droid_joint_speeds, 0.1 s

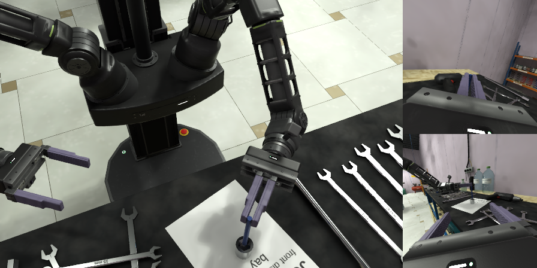R joints 105 25 67 116 53 67 39, 478 -297 113, 59 80 -7, 80 -57 17, 110. L joints -24 39 -29 99 124 61 35, 714 7 158, 69 -72 5, -73 -69 0, 9. Torso joints 541. Camera 959 -182 796, -57 22 -79, 38 93 -2

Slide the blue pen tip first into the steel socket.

[0.00, 0.00, 0.00, 0.00, 0.00, 0.00, 0.00, 0.00, 0.08, 0.14, 0.04, 0.02, 0.08, 0.11, -0.14, 0.93, 0.000]
